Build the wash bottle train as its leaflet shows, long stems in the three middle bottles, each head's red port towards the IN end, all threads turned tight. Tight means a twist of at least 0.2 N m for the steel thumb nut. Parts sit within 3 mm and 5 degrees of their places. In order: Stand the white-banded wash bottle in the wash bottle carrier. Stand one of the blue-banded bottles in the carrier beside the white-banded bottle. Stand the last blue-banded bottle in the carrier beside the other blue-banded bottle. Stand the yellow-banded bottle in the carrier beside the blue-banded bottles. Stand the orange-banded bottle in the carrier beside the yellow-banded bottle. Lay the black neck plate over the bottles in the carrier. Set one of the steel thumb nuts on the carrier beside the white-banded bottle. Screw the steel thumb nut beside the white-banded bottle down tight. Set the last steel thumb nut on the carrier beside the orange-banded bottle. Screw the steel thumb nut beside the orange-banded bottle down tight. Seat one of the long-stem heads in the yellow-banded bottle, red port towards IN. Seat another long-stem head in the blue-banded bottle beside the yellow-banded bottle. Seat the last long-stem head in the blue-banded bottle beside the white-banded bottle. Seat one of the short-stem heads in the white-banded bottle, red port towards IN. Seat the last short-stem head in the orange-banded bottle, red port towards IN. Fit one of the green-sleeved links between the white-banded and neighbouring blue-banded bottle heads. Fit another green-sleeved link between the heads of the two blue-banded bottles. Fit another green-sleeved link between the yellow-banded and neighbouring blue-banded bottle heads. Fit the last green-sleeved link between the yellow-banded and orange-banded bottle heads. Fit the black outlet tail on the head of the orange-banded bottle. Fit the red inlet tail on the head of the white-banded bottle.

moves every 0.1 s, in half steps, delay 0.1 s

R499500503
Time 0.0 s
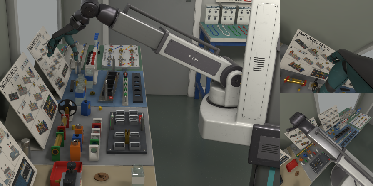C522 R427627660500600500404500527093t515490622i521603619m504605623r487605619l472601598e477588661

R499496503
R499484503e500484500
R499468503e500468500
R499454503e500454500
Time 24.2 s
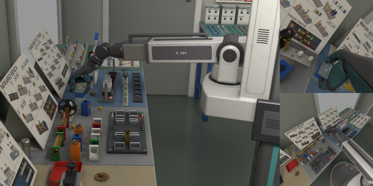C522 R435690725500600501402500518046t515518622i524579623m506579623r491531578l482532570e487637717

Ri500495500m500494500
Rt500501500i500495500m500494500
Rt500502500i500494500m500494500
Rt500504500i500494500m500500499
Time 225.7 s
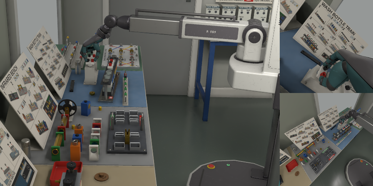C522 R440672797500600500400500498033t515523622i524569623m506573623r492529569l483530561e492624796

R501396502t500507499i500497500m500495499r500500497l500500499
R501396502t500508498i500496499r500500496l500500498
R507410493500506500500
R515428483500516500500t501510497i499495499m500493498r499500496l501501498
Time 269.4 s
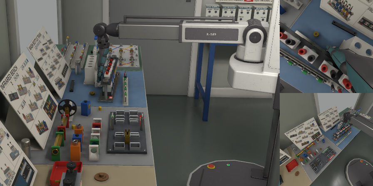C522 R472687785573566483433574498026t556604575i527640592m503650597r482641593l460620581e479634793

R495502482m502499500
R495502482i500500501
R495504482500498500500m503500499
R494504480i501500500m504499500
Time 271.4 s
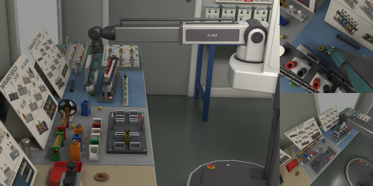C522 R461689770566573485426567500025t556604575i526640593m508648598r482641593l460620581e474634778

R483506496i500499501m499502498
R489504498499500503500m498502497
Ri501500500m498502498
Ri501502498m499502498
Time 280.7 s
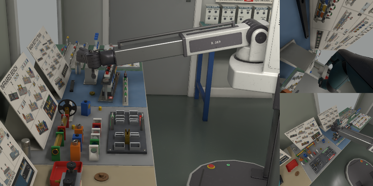C522 R438672796530522593405499531019t515518622i515571623m507533570r492529564l483531557e475654744

R500522500
R498528501
R498528501
R498522501
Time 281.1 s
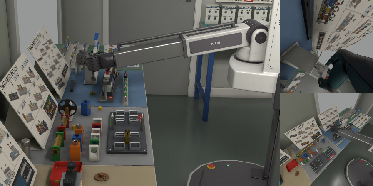C522 R438676796530522593405499531019t515518622i515571623m507533570r492529564l483531557e474657744

R500516500
R501514502
R501514502
R499514503
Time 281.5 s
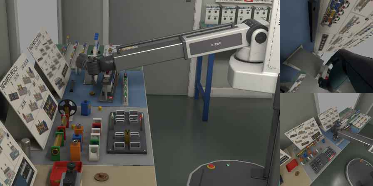C522 R438680796530522593405499531019t515518622i515571623m507533570r492529564l483531557e474661744

R499510503
hold
R501502502
R501500502
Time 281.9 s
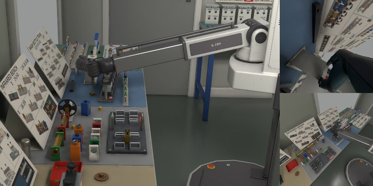C522 R438682796530522593405499531019t515518622i515571623m507533570r492529564l483531557e474663744

hold
hold
hold
R499502503t500508499i501492499r500500499l501500500
Rt499500500i500501500r499500500l499500500
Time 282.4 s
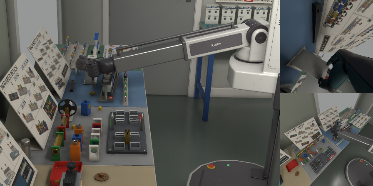C522 R438682796530522593405499531019t515517622i515571623m507533570r492529564l483531557e474663744

Rt500499500r499500500l500500501
Ri500501500r500500499l500500501
Rt501499500r501500500l501500500
Ri500501500
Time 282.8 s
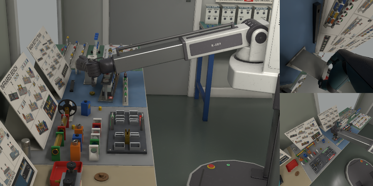C522 R438682796530522593405499531022t514516622i515573623m507533570r492529564l482531557e474663744

Rt501495500i500505500m500500501l501500501
Rt501492500i500510500m500502505r499500505l500499505
Rt501492499m500501511r499501510l500501509
Rt500497500i500506500m500502511l500501506
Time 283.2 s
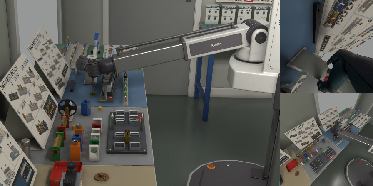C522 R438682796530522593405499531032t515510622i515580623m507534573r492529567l483530559e474663744

Rt500502500m499502511l499502506
Rr499502504l500501506
Rt500502500m500501503l500501506
Rm500501502r500501503l500501502
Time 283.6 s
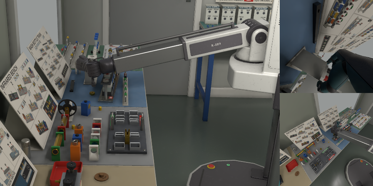C522 R438682796530522593405499531034t515510622i515584623m506535585r491531576l482532568e474663744

R500490500r500500501l500501502
R500474500
R501462502
R499458503
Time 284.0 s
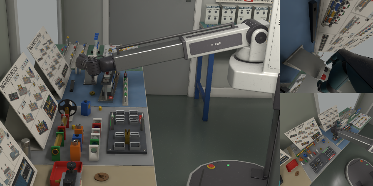C522 R438679796530522593405499531034t515511622i515584623m506536586r491531578l482532570e474661744

R499466503
hold
R501496502
hold
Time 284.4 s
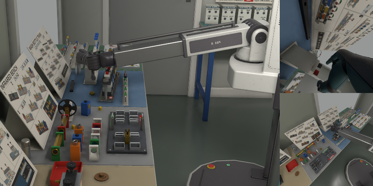C522 R438674796530522593405499531034t515511622i515584623m506536586r491531578l482532570e474655744

hold
Ri500501500m500500501
Rt500495501i502506500m499505508
Rt500488501i503513498m498525529
Rt500482500i506516497m498548535
Rt500484499i506514497m501555527
Ri505508498
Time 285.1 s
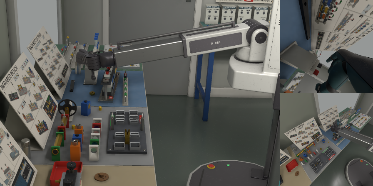C522 R438674796530522593405499531061t515500623i518595621m504557613r491531578l482532570e474655744

Rm502527501
hold
hold
R499498503491500504500t500504500i500497501m500495499
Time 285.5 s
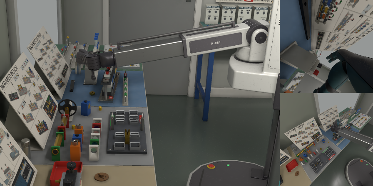C522 R438674796530522593405499531093t515490622i523603619m506602623r491531578l482532570e474655744

R500494504477500508500t500507500i500494502m500490500
R502488506461500513500t500510500i500491503m500489500
R504484507447500518500t500511500i500490503m500490500
R504484507439500520500t500511500i500489502m500490500
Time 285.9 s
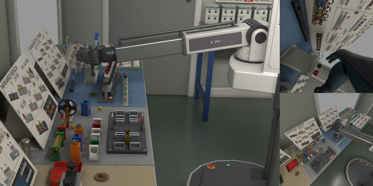C522 R438673796529538588405499531084t515497622i523598621m506595623r491531578l482532570e476648747

R504484509438500521500t500512500i500489501m500489500
R504484509438500521500t500510500i500493501m500495500
R505484511438500521500t500508500i500495500m500495500
R505486511438500521500i500496500m500496500
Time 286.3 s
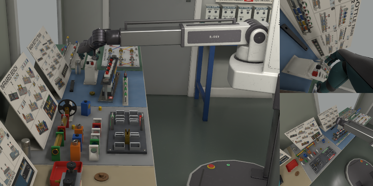C522 R439671796520575563405498532059t515510622i523585623m506584623r491531578l482532570e481631759

R504490514439500520500t500498500i500498500
R504490514447500518500t500499500i501498500m500498500
R505494511455500515500i500501500
R504496509464500511500t500504499i500498500m500497499r500500498l501500500
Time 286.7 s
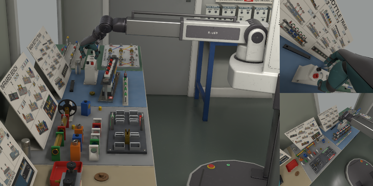C522 R439670797507596526405498533053t515513622i523582623m506580623r491531578l482532570e488622776

R503498508472500509500t500501500i500501500m500500499r500500499l500500501
R502498506480500506500i500502500
R502500506484500505500t500505500i500499500m500498500r500500499l501500500
R502508503491500504500t500512498i500495500m500494499r500499496l501499496
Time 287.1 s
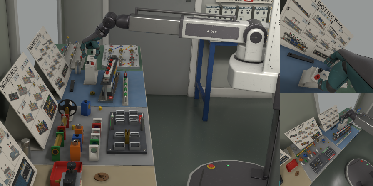C522 R439669798500600505406499533051t515514622i524582623m506579622r491531578l482532570e492621785

R502514503t501515497i500493500m500493499l502499496
R502512503498500501500t499496501i500502500m500503501r500500501l500500502
Rt499492501i500502500m500505501
Rt499489502m500506501l500501502
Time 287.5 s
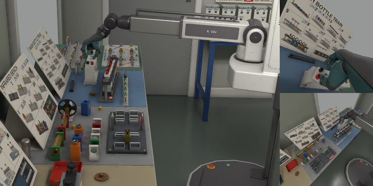C522 R440671798498600501406498533035t516526620i524577623m506574622r491531575l483531567e493623788

Rl500501502
R499502503t500498500l500501501
R498514501501500497500
R499526498500500496500
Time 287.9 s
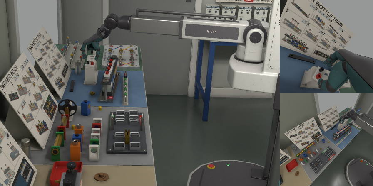C522 R440671798498600501406498533050t515515622i524580623m506580623r491531578l482532570e493623788

R499530498
R500526500
R501514502
hold
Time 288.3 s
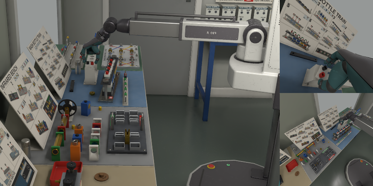C522 R440677797500600500406500533050t515515622i524580623m506580623r491531579l482532570e492627787

hold
Rt500504500m500497500
Rt500505500i500499500m500495500
hold
Ri500498500m500495500
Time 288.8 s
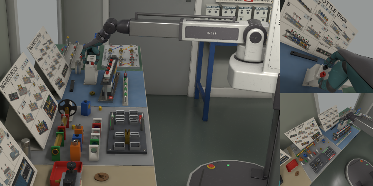C522 R440678797500600500406500533046t515518622i524580623m506578623r491531579l482532570e492628787

Rm500495500
Ri500498500m500495500
Rt500503500i500497500m500495500
Rt500504500i500494500m500495500
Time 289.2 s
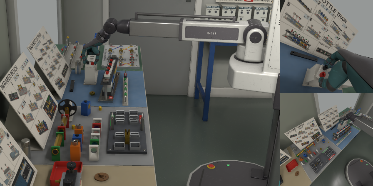C522 R440677797500600500406500533040t515520622i524578623m506572623r491531579l482532570e492628787

Rt500504500i500492500m501500500
Rt500504500i500492500m500501500
Rt500503499i500497499m500498499r500500499
Rt501508498i499495499m499494499r500499496l501499497
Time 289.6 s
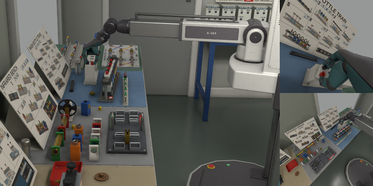C522 R440677798500600500406500533034t515522622i524573624m507570623r491531579l482532570e492628788

Rt501506498i499497499m500496499l501499496
Rt501505499m500499500r500499496
Rt501505499i500495499r500499496l501499496
Rt501506499r500499496l501500496
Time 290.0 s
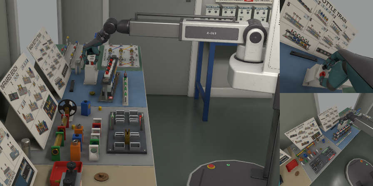C522 R440678797500600500406500533032t515523622i524573623m506567622r492530575l482531567e492628787

Rm500499500r500499496
R498490501t501507499i499495500r500499496l501500497
R498474501r500499496
R499446503t501506499
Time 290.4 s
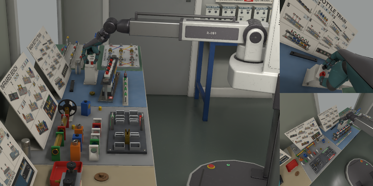C522 R440676797500600500406500533032t515523622i524573623m506567623r492529570l483531562e492627787

R501416502
R509412506500508500500
R521428515500518500500
R532456524500534500500t501507498i499493499m500498499r500500497l501500499
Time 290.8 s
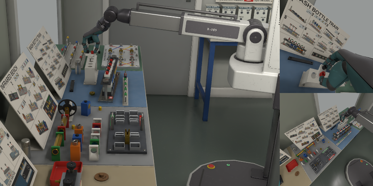C522 R441660798500600501407500536032t515523622i524573623m506567623r492529569l483531561e492614787

R541480530500550500500t501508498m500497499
R545496533500562500500t501509498r500500496l501500498
R547502532502566499500l500500498
R547506532502566499500r500500497
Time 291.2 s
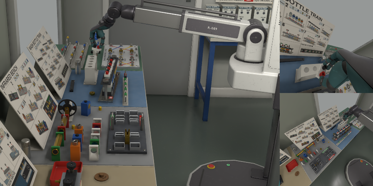C522 R450656804500600500427500568031t515523622i524573623m506566622r492529567l483531559e497609785

R547506532502566499500r500500497
R548506533502568499500
R548506533501568497500
R545508533499564498500
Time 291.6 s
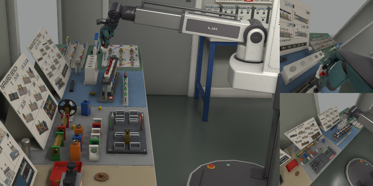C522 R460657810500600500467499594031t515523622i524573623m506566622r492528565l483531557e498610782

R540510529502558499500
R532516524502546499500
R521526515501526497500
R511524510499512498500
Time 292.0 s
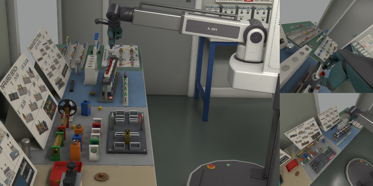C522 R468660816499600500503500600031t515523622i524573623m506566622r492528565l483531557e496612783

R503512505
hold
hold
R501504502500502500500
R504508502501504502500
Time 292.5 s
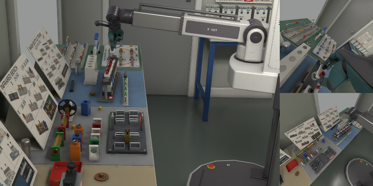C522 R469662816500600500506500600031t515523622i524573623m506566622r492528565l483531557e495614784

R504518502501506502500
R503528501
R501532502498502501500
R501530502
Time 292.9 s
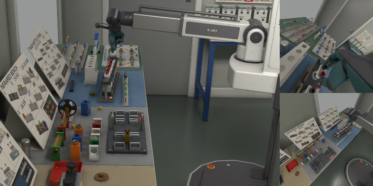C522 R469666816499600501509499600031t515523622i524573623m506566622r492528565l483531557e496618784

R501526502
R501520502
R499516503
R499516503
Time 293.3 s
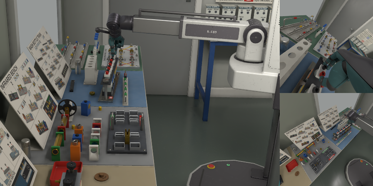C522 R469671816499600500510500600031t515523622i524573623m506566622r492528565l483531557e496622784

hold
R500504500
hold
hold
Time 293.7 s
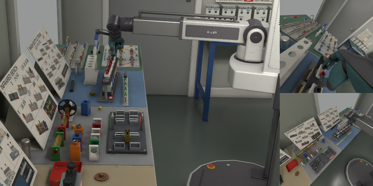C522 R469673816499600500510500600031t515523622i524573623m506566622r492528565l483531557e496624784

Rt501506499i499494500m500499500l501500500
R499500503t500502500i500498500r500500499l501500500
Rt500499500i500501500m500501500r500500501l500500501
Rr500500501l500500501
Rt500499500i500501500m500501500r499500500
Ri500501500m500502500r500500499
Rt500497500i500503500m500504500
